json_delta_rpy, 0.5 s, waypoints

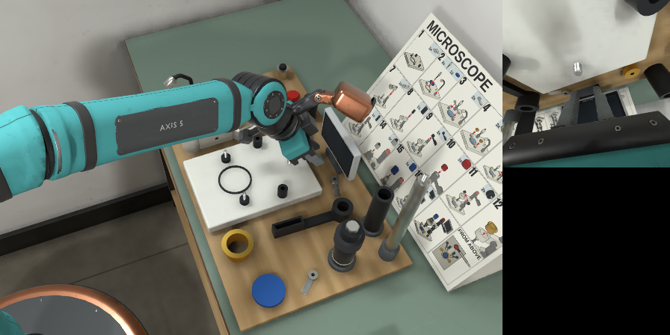R 697 295 53, 55 3 -83, -4 100 0, 26. Camera 488 -284 864, 8 57 -82, 99 -14 -1

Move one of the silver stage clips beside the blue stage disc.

{"arm": {"position": {"x": 16.6, "y": -52.8, "z": -0.7}, "rotation": {"roll": 0.3, "pitch": -3.6, "yaw": 16.3}}}
